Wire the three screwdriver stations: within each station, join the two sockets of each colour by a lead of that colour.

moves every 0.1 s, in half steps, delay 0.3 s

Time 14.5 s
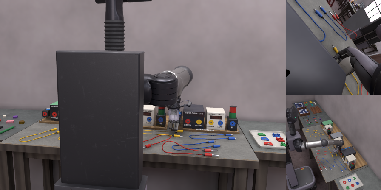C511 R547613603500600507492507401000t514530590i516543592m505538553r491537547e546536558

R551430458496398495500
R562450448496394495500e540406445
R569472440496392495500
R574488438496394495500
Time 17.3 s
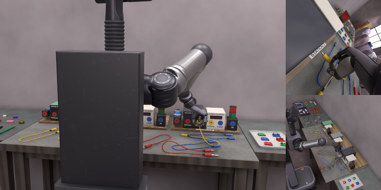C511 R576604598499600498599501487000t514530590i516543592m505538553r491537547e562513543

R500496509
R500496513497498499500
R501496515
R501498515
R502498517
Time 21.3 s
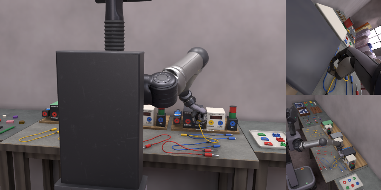C511 R577603605500600498599500488000t513531591i516543593m505538553r491537547e559517547

R480436476501428511500t500494501i499509501m500501504r500499504
R465446468498404514500m500500502
R450464464496388515500i500501500m500499502
R444500467493380517500
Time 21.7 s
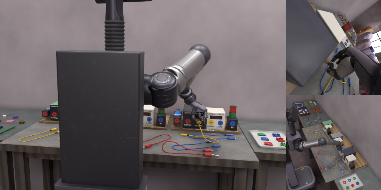C511 R576599605499600498600501498002t515528590i515550591m505536560r491535553e561512543

R447530472490378516500
R462554481489388514500
R474562488489402510500
R486558494492426506500
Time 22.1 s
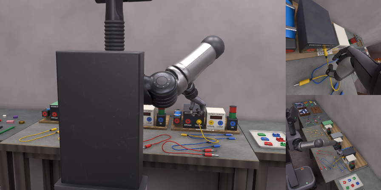C511 R570592599493600493584510554007t514525591i515554591m505536562r491534555e571505528

R492548497495446504500
R496536500497468504500
R497524499498482501500
R497514499
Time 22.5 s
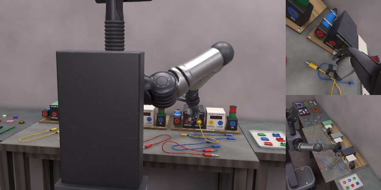C511 R565602597493598483539519590007t514525591i515554591m505536562r491534555e578511524

hold
hold
R499500498
hold
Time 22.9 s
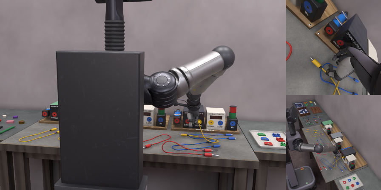C511 R565607596495598480525520595007t514525591i515554591m505536562r491534555e579515525

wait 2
R494512487513500496500
R486524476525500492500
R479536470532500493500
R478536473530500494500
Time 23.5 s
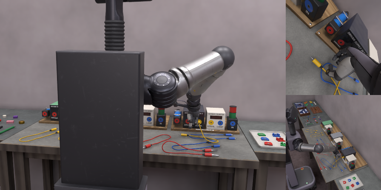C511 R565607596495598480525520595007t514525591i515554591m505536562r491534555e579515525

R485530483522500496500
R492520493
hold
hold
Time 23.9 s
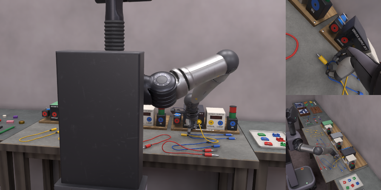C511 R562613593499600494526506596007t514525591i515554591m505536563r491534555e583519520

hold
hold
hold
Rt500505500i500495500
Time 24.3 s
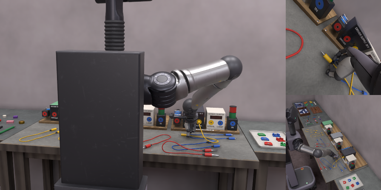C511 R562615592500600500526500597007t514525591i515554591m505536562r491534555e584523519

hold
R497498499
Ri500495500
Rt500502500
Rt500502500i500495500
Rt500501500i500499500
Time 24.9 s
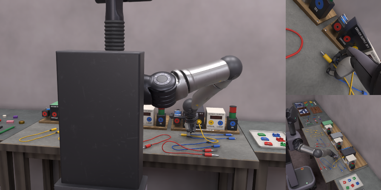C511 R562615592500600500526500597001t514529591i515550591m505536562r491534555e585523519

Rt501503498i501496498m500500499
Rt501507495i502492495m500500497r500500498
Rt501511493i502489493
Rt501511494i502489493m500500497r500500497
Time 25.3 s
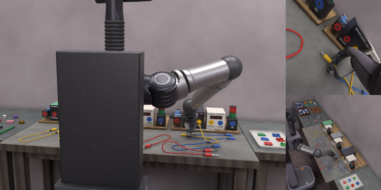C511 R562615592500600500526500597000t514530591i515547592m505536562r491534555e585523519

Rm500500497
Rr500500498
Rt502511494m500500497r500500498
Rr500500498
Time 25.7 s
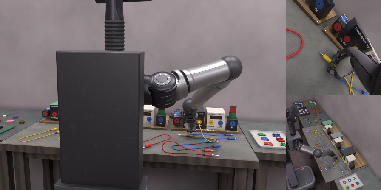C511 R562615592500600500526500597000t515532590i517545591m505536559r491534553e585523519

hold
Rm500500498r500501498
hold
hold
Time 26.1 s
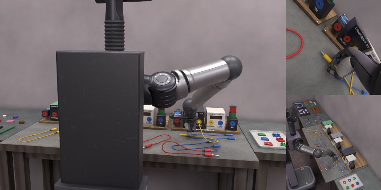C511 R562615592500600500526500597000t514532590i516545591m505536556r491534550e585523519

Rm500501498r500501498
hold
hold
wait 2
R497484499500506500500
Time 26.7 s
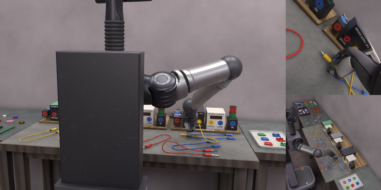C511 R562615592500600500526500597000t515532590i516545591m506537553r491536547e585523519

R499464498500514500500
R505438497500540500500
R514420493501566502500
R532412484501596502500
R548416475501616502500e489468496
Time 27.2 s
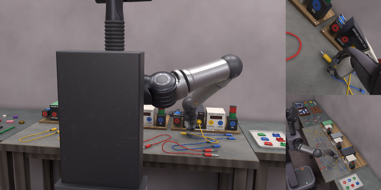C511 R562612592500600500530500595000t515532590i516545591m506537553r491536547e584522518

R568438465500628500500e489478505
R580462459502630499500
R586482456501620497500
R582496458501604497500
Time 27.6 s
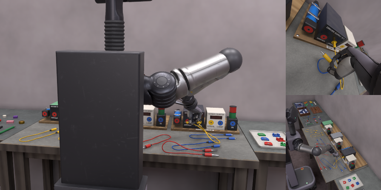C511 R567599589498600501575501566000t515532590i516545591m506537553r491536547e583516517

R569504464499578498500
R555510471500556500500
R537510480500532500500
R523510487500516500500
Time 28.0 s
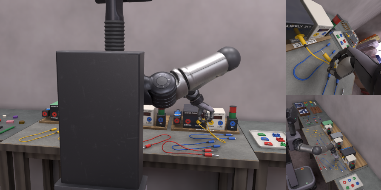C511 R581596583500600503600500506000t515532590i516545591m506537553r491536547e582515518

R513508494499506498500
R505506497
hold
hold
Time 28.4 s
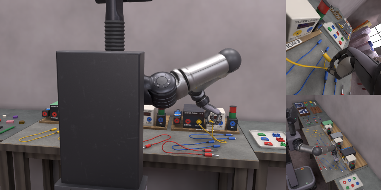C511 R588598580500600503599500487000t515532590i516545591m506537553r491536547e583517518

R497498499
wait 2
R501508521500498500500
R506518544500496500500
R508526567502494499500
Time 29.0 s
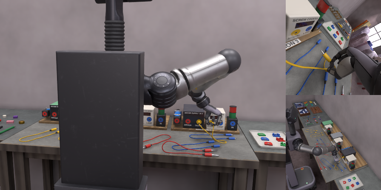C511 R588598579501600502599500486000t515532590i516545591m506537553r491536547e583517518

R508526576503492501500
R507522570
R506514553
R505508533500498500500
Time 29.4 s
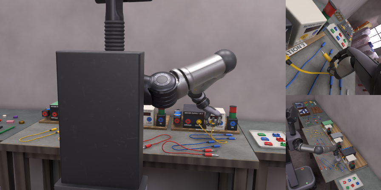C511 R589601587501600502599500488000t515532590i516545591m506537553r491536547e580518524

R502502517
hold
R498498501502498499500
hold
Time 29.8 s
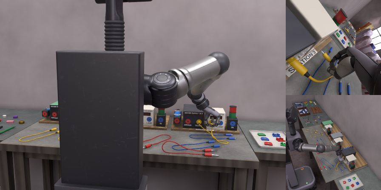C511 R591604595500600503600500490000t515532590i516545591m506537553r491536547e576520532

hold
hold
R499496503498500501500
R500496509
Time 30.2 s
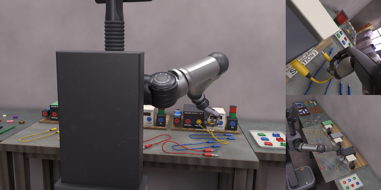C511 R591604596500600503600500491000t515532590i516545591m506537553r491536547e576521532

R500496513497498499500
R500496513
R501498515
R502496517500500500500
R500498513
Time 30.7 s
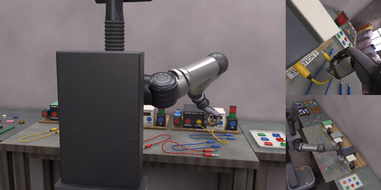C511 R591604597500600502600500491000t515532590i516545591m506537553r491536547e575521533

R499498507
hold
hold
R498498510t502513493i503487492r500501500
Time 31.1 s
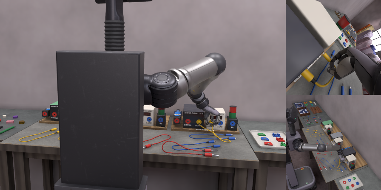C511 R591604600500600502600500492000t515532590i516545591m506537553r491536547e574522535

R497496517t502514492i503486491
R496496524t502515491i503486490
R495496527i504485490
R497496526
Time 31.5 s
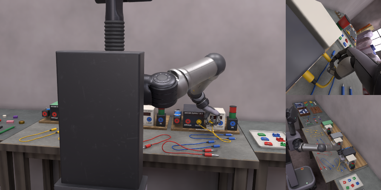C511 R591604600500600502600500492000t514532590i516545592m506537553r491536547e574522536

R495496527
hold
R495498522
Rt505516490i504484489
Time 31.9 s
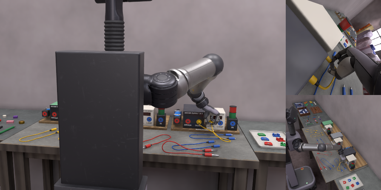C511 R591604602500600501600500491000t512532590i516545592m506537553r491537547e572523538

R495498513
R497498508
R498500501
R499500498
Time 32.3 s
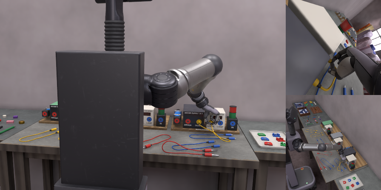C511 R592604603500600502600500491000t512532591i516545592m506537553r491537547e571523539

R498500496
hold
hold
hold
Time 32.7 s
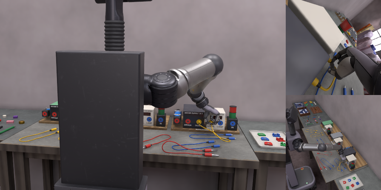C511 R592604603500600502600500492000t513532591i516545592m506537553r491537547e572523538

R497498499
R499494498500502500500t503511493i502490492m500500502r500499502
R500480496499510503500t502502497i500500497m500499506r500498505
R501464493501522506500t501494499i499508499m500500507r500499506
R509444487503548512500t501493500i499509499m500501506r500498506
R519436480505574520500i499508501m500500504r500499504
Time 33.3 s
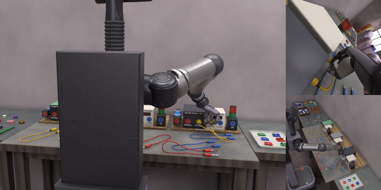C511 R592604603500600502600500492000t513532591i516545592m506537553r491536547e572522537

R537444471510600526500m500499503
R551462467517614530500i500500501m500499502
R558492463522624527500
R554518465526624525500
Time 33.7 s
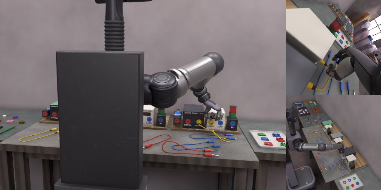C511 R593596601495600504595506470006t515526590i515553591m506537560r491534554e573521537

R542542473527614518500
R526554481526600512500
R514556487520578506500
R505548493515556504500
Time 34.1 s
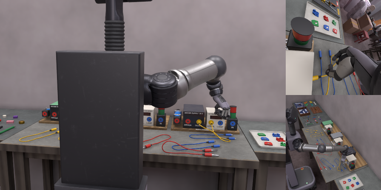C511 R602593596487597522553526419007t515525590i515553592m506536562r491534555e575525535

R500536496509534500500
R499524498504518500500
hold
R497506499
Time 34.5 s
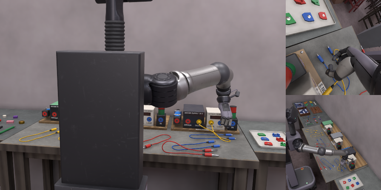C511 R606602594497592539507539408007t515525590i515553592m506536562r491534555e578531533

hold
hold
hold
R497512504
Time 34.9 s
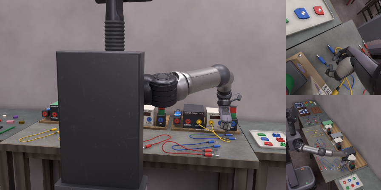C511 R606606594500591540500540409007t515525590i515553592m506536562r491534555e578532533

R498528510
R498540514
R498542514502500499500
R497534508
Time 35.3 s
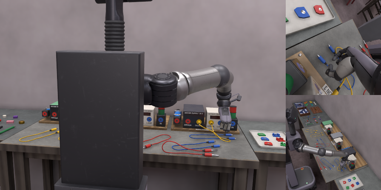C511 R606607595500591540500540409007t515525590i515553592m506536562r491534555e578533534

R497524504
hold
hold
Ri499502500
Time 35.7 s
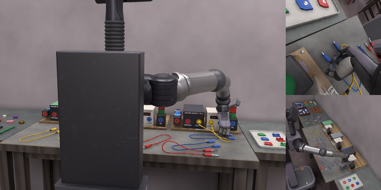C511 R606614597500591541500541409007t515525590i515553592m506536562r491534555e575538537

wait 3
R500508500t500505500i500497501
R500512500
Ri500497501
Rt500503500i500497501
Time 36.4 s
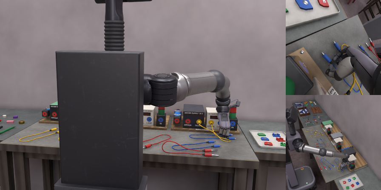C511 R606614597500591541500541409006t515525590i515552590m506536562r491534555e575538538

Rt500502500i500497501
Rt500503500i500497501
Rt500503500i500497501
Rt500499500i500501501
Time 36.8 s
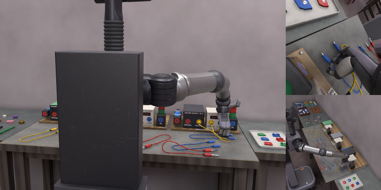C511 R606614596500591541500541409000t515530590i515548590m506536562r491534555e575539538

Rt500503498i500498499m500500499
Rm500500498r500500498
Rt500505498
Rm500500498
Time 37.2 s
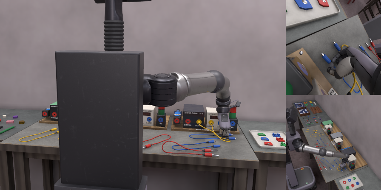C511 R606614596500591541500541409000t515531591i516545591m506536562r491534555e575539538

Rt501505498m500500498r500501498
hold
hold
R499500503500500500500
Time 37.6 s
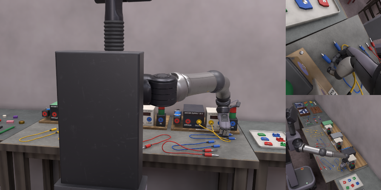C511 R606614596500591541500541409000t514531591i516545590m506536560r491534553e575539538

hold
hold
hold
hold
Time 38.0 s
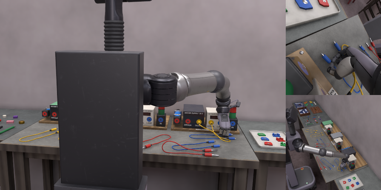C511 R606614596500591541500541409000t514531591i516545590m506536559r491535552e575539538

R499502498
R498498501
hold
hold
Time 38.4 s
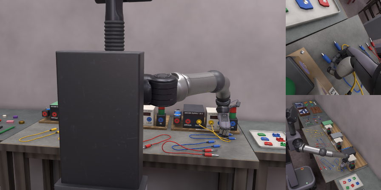C511 R606614597500591541500541409000t514531591i516545590m506536559r491535552e575539538

hold
hold
hold
hold
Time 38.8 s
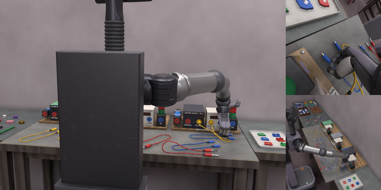C511 R606614597500591541500541409000t515532591i516545590m506536559r491535552e575539538

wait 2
R499500498t500502499i500499500
R499506498t500499500i500499500
R499508498t500498500i500502500
Rt500497500i500503500
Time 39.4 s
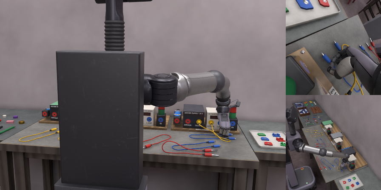C511 R606614597500591541500541409000t515532590i516545591m506536559r491535552e575539538

Rt500496500i499506501
Rt500492500i498512502m500500501r500500501
Rt500494500i498514502m500500502r500499502
Ri498516503r500499503
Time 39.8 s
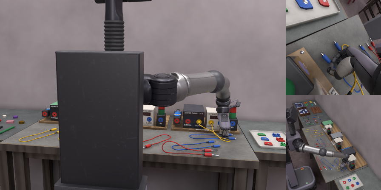C511 R606615597500591541500541409000t514530591i516544589m506536559r491535552e575539538

Ri497516504m500500502
Rt500499500i498515504
Ri498514504r500500501
Ri498514504m499500501
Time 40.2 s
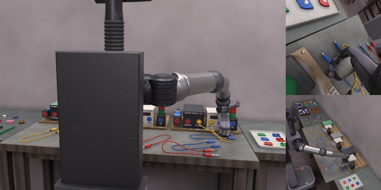C511 R606614597501591541500541409007t514523590i516550588m506536560r491534554e575539538

Ri498513504
Ri498513504
Ri498512504
Ri498512504
Ri498512504
hold
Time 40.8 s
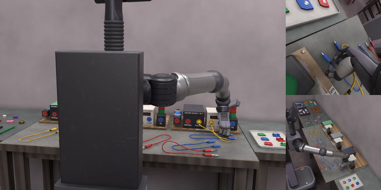C511 R606614597500592540500540408011t514523590i514557591m505536562r491534555e574539539

Ri498511504
hold
Rt500504500i499502502
R499516498t500505500i500496500
R500520500i501495500
Ri501495500
Ri500496500
Rt500501500i500496501
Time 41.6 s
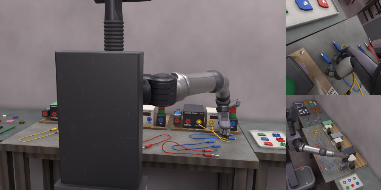C511 R606614596501592540500540408006t514526590i515553592m505536562r491534555e574539538

Rt500502500i500497501
R500516509t500503500i500497502
R499514507503498501500t500501500i500497501
R499514507t500499500i500497501
